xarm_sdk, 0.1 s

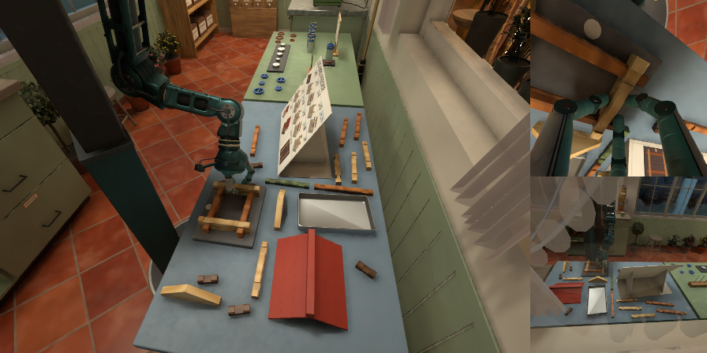R 158 -149 57, 10 7 -99, 72 68 12, 30, tips 0 -26 153, 18 10 152, -20 11 152. Base. Camera -83 -674 666, 39 58 -71, 82 -58 -3
arm.set_servo_cartesian([158.3, -148.6, 57.2, 173.3, 1.0, 133.2])
arm.set_gripper_position(170)
arm.move_thumb(0.0, -26.0, 152.6)
arm.move_index(17.7, 10.2, 152.2)
arm.move_middle(-19.7, 11.4, 151.7)
base.move(0.0, 0.0, 0.0)

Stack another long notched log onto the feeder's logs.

arm.set_servo_cartesian([159.0, -147.1, 75.2, 172.8, 0.1, 133.2])
arm.set_gripper_position(250)
arm.move_thumb(0.0, -30.0, 152.5)
arm.move_index(25.8, 14.7, 152.2)
arm.move_middle(-26.1, 15.0, 152.8)
base.move(-0.1, 0.0, 0.0)
